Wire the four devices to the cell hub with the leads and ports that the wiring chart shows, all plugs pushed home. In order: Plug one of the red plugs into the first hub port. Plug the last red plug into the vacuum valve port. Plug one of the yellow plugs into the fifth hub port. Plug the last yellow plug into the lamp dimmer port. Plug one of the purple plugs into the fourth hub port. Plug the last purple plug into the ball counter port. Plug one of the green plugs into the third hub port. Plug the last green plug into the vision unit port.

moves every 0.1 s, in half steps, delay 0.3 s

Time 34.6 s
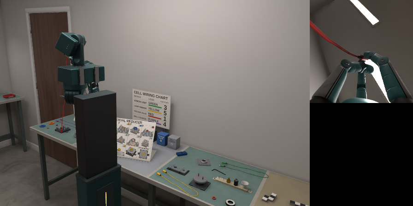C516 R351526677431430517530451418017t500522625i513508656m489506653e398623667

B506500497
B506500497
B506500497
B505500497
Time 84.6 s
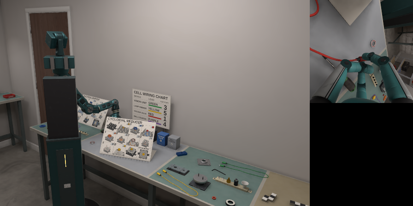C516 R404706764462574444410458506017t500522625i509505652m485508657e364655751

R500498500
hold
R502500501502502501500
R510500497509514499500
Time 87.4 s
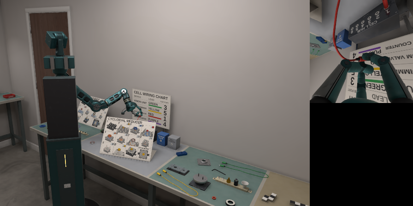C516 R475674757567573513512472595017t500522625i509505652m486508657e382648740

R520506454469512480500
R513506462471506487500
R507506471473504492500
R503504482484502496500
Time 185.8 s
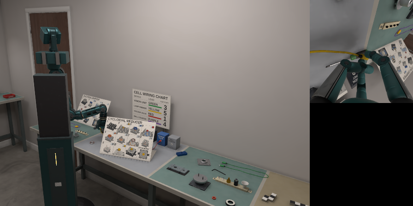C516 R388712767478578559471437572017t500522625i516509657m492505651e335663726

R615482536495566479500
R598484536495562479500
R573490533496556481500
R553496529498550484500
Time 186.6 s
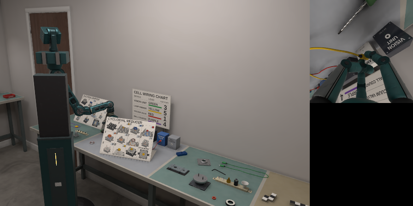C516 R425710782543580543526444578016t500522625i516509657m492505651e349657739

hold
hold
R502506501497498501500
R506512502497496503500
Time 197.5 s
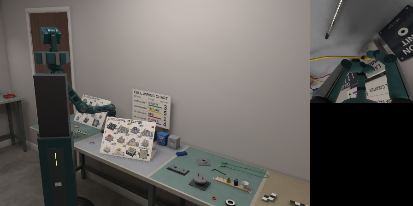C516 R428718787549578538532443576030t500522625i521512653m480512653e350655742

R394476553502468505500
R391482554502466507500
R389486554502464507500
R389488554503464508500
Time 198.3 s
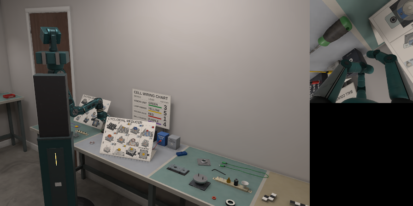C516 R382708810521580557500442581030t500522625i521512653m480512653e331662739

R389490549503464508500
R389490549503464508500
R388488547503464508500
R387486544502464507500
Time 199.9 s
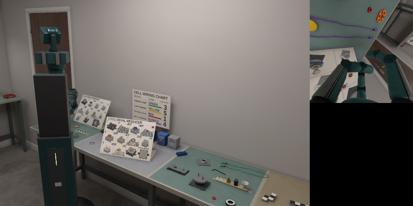C516 R287695844455574550443433549030t500522625i521512653m480512653e309654762

R383462519503482499500
R385462516503484499500
R397464512503486499500
R414468507503488499500
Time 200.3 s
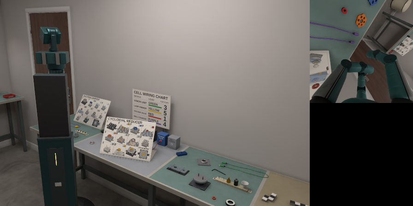C516 R262688849448573544437432537030t500522625i521512653m480512653e298646770

R438476504
R461484502502496501500
R482492502
R496496500
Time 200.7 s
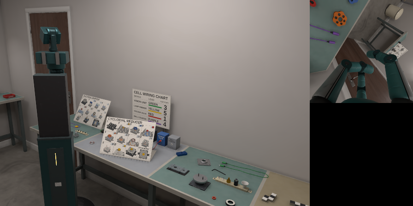C516 R241681852444573540433433530030t500522625i521512653m480512653e288638776

hold
hold
B501500499
B508500489
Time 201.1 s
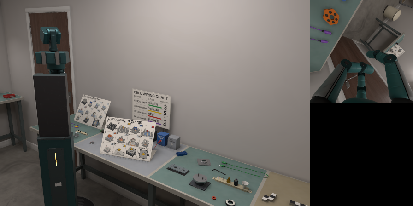C516 R237679852444573539433432529030t500522625i521512653m480512653e287637776

B519500472
R504502506 B530499462
R506506513 B532499465
B526500475
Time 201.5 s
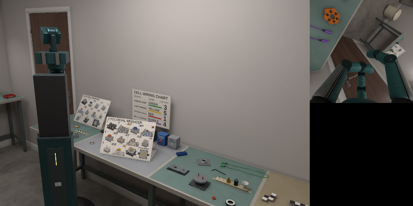C516 R242678856445573542434432531030t500522625i521512653m480512653e291637781

R499502502 B513501493
R492492486
R493488478
hold
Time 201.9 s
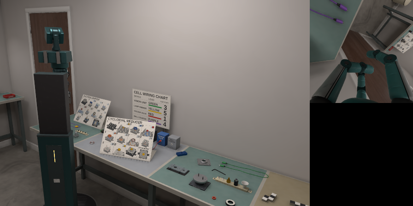C516 R261680878450573547438432539030t500522625i521512653m480512653e297637794

hold
hold
hold
hold
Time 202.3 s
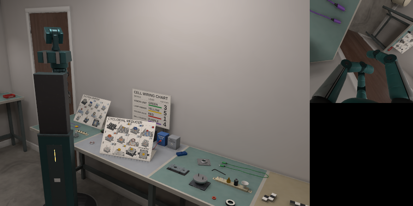C516 R257678873450572547437432537030t500522625i521512653m480512653e297637793

hold
hold
hold
R501504503 B500500500
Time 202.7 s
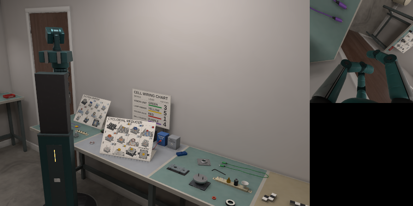C516 R258680876450573547437432538030t500522625i521512653m480512653e297637794

R502518505e500514500
R501532503e500530500
R501544498e500542500
R499550497e501544498
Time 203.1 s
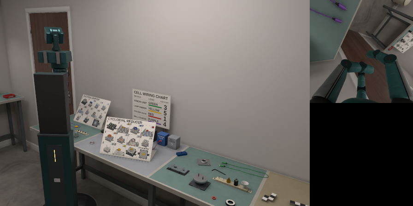C516 R258679875450573547437432538030t500522625i521512653m480512653e297638794

R498548499e500544500
R499544502e500544500
R501544503e500544500
R502542501e500544500
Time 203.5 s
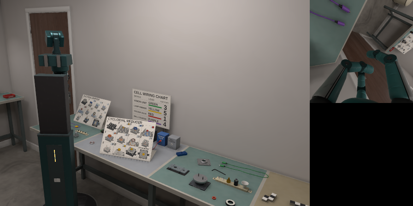C516 R258689875450573547437432538030t500522625i521512653m480512653e297647793

R501542498e500544500
R499536497e500542500
R500524500e499536502
hold
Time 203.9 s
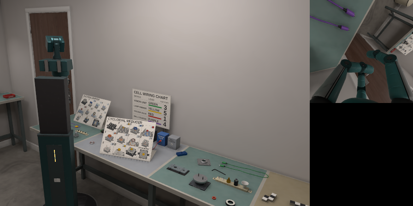C516 R258699876450573547437432538030t500522625i521512653m480512653e297656793

hold
R500500500
hold
hold
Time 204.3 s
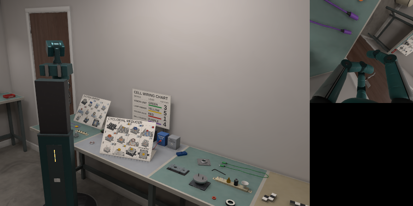C516 R258703876450573547437432538030t500522625i521512653m480512653e297661794

R495508492498498499500
R489516483494496498500
R481530471488494498500
R474540462486494497500
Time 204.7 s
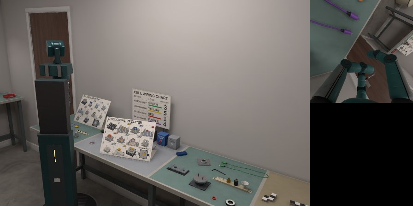C516 R258703875450573546437432538030t500522625i521512653m480512653e297661794

R472546455484492496500
R475546454485492494500
R481536465489494496500
R490524477493496497500
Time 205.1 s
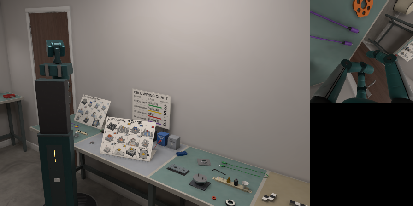C516 R253711867449578537434437541030t500522625i521512653m480512653e294662792

R495512490
R500504496
hold
hold
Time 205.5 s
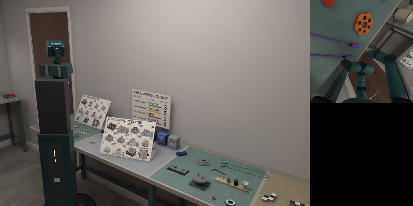C516 R250717862450581531431441542030t500522625i521512653m480512653e293662791

R500512500
R499526502500502500500
R499542502
R499552502500502500500
R500552500
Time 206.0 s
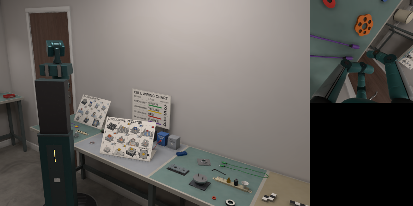C516 R250719862450581531431442543030t500522625i521512653m480512653e293662791

R500542500502502501500
R500528500
R500516500
hold
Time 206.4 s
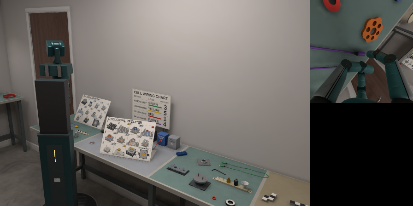C516 R250729862450581531432441543030t500522625i521512653m480512653e292661792

R500502500
hold
hold
Ri491495500m508495500
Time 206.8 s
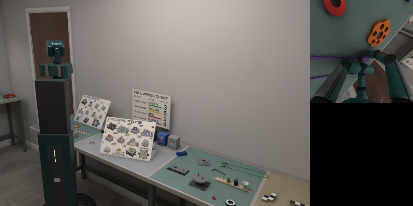C516 R250732862450581532432441543030t500522625i521512653m480512653e292661792

Ri491495501m509495501
Ri490494500m510494500
Ri490494500m510495500
Ri489494498m511494498
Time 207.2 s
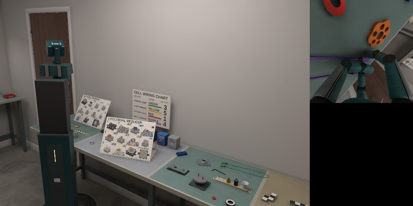C516 R250732862450581532432441543024t500522625i517510654m483510654e292661792

R503506499498500499500i487493497m513493497
Ri483490492m516491492
R501508498i482490490m517490490
Ri485491491m514492492
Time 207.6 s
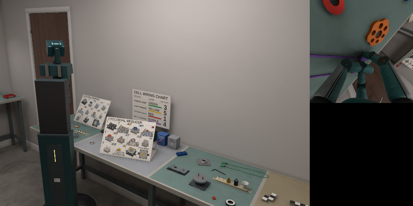C516 R250731862450580532432440543017t500522625i513507656m488507656e292661792

Ri487492492m512493492
Ri488493493
Rm511494493
R503506499i488493493m511493493
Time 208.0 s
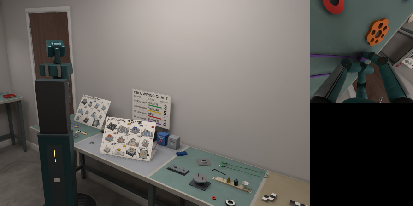C516 R250731862450580532432440543017t500522625i512507656m488507655e292661792

R503500499
R503494499
R501484498
R500478500
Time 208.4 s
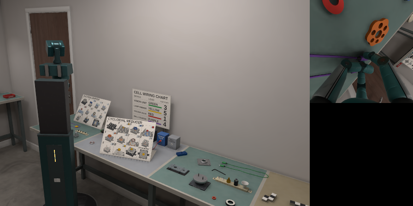C516 R250731862450581532432441544017t500522625i512507655m488507654e292661792

R501480498508504495500
R505486498517508489500
R510486495525514484500
R520480493533518481500
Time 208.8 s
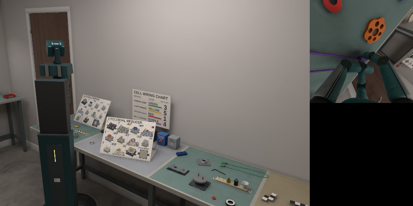C516 R251727862452581534432441543017t500522625i512507655m488507654e292663790

R528466487541522482500
R538452480547526484500
R545438472550528487500
R550430466551528490500
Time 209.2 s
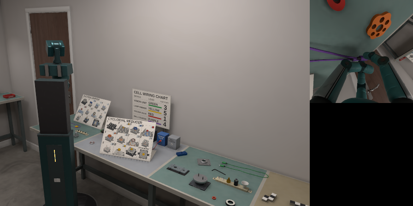C516 R255722861468575557429441538017t500522625i512507655m488507654e293673777

R551426457550526493500
R548428452547524495500
R547444452538520495500
R543464456529514496500
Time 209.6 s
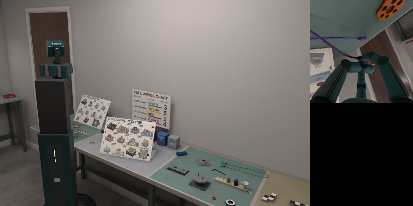C516 R265707855487551585431434529017t500522625i512507655m488507654e298683759

R527482474516508498500
R510494491
hold
hold
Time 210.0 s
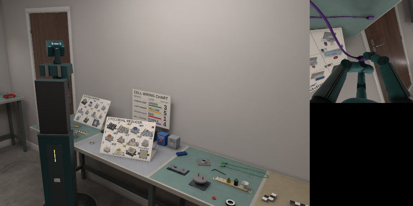C516 R274698846497533594432430522017t500522625i512507655m488507654e304687748

hold
hold
hold
R510490497505504498500
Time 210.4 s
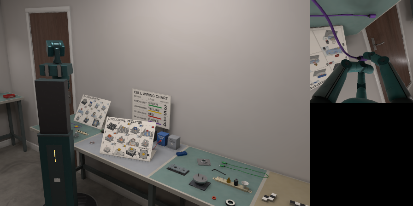C516 R274698846498532595432430522017t500522625i512507655m488507654e304687748

R522480493508506497500
R535466488512508496500
R544456485515512495500
R551444483519514495500
